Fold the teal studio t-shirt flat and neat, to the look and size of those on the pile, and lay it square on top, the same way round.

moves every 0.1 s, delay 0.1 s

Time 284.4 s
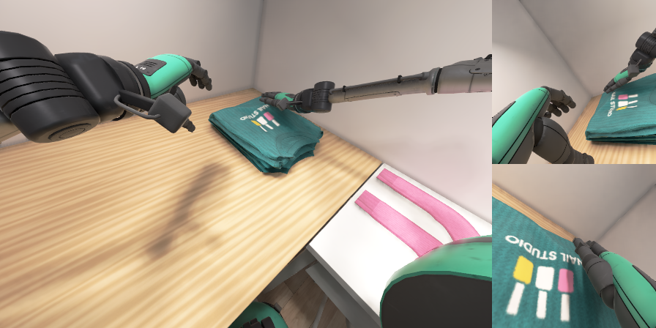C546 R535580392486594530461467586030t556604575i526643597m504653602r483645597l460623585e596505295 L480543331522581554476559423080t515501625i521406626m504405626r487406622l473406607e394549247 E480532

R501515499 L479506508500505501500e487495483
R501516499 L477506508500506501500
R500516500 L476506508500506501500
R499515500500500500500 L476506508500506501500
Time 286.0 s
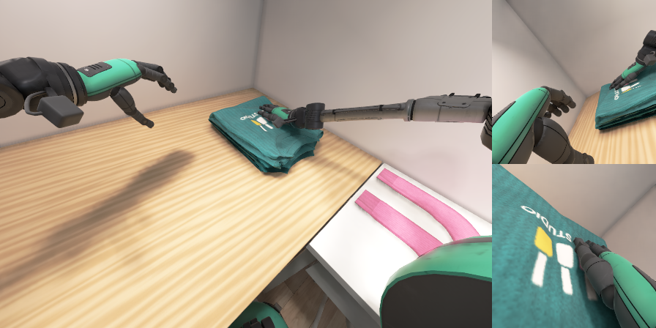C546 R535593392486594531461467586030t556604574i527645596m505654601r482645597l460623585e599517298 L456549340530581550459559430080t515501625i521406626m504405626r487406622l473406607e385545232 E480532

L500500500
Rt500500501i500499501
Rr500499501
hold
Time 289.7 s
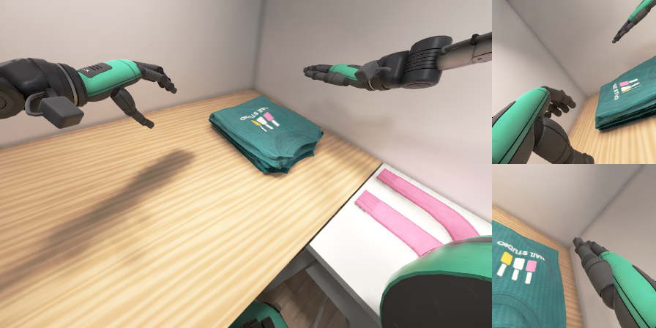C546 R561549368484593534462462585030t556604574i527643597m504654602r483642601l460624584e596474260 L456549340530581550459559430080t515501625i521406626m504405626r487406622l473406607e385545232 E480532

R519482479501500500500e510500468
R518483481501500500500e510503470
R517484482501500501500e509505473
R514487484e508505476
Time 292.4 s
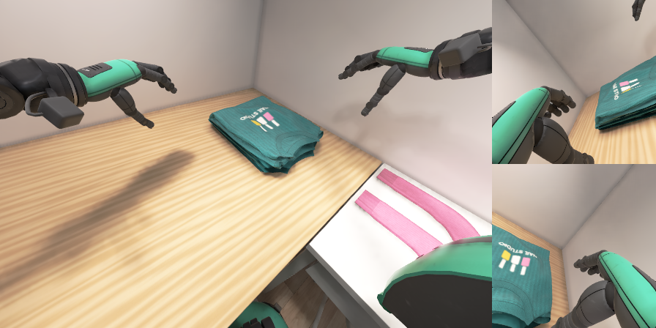C546 R573537355483591537463459584096t517490624i521604625m504606625r487607621l472603603e603476239 L456549340530581550459559430080t515501625i521406626m504405626r487406622l473406607e385545232 E480532

hold
hold
hold
hold
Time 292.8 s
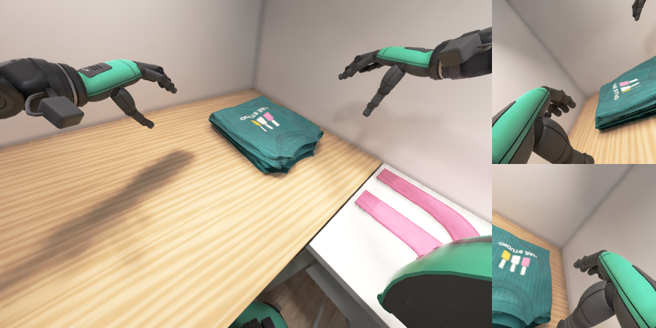C546 R573537355483591537463459584096t515488623i521604625m504606625r487607621l473601604e603476239 L456549340530581550459559430080t515501625i521406626m504405626r487406622l473406607e385545232 E480532

hold
hold
hold
hold
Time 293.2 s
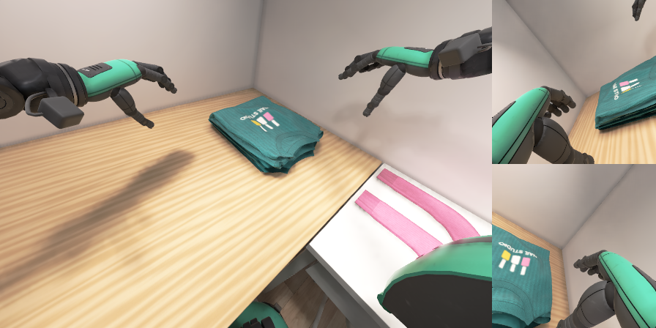C546 R573537355483591537463459584096t515488623i521604625m504606625r487607621l473601604e603476238 L456549340530581550459559430080t515501625i521406626m504405626r487406622l473406607e385545232 E480532

done
